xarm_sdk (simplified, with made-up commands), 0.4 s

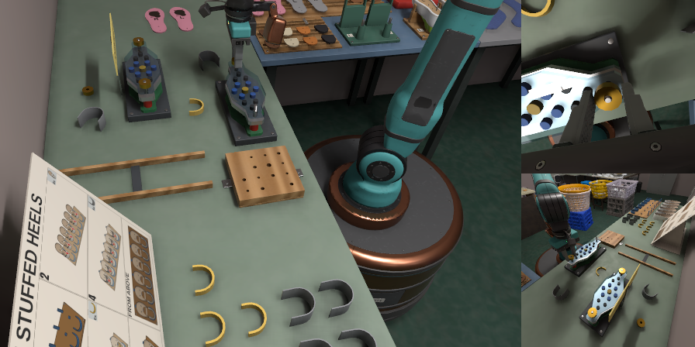R 287 -394 863, 0 0 -100, -58 -82 0, 32. Camera 1024 349 1512, -53 -44 -72, -70 72 7
arm.set_servo_cartesian([287.1, -393.7, 862.7, 179.9, 0.2, -35.2])
arm.set_gripper_position(245)

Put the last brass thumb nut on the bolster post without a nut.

arm.set_servo_cartesian([287.7, -394.3, 872.2, 180.0, 0.2, -35.7])
arm.set_gripper_position(351)
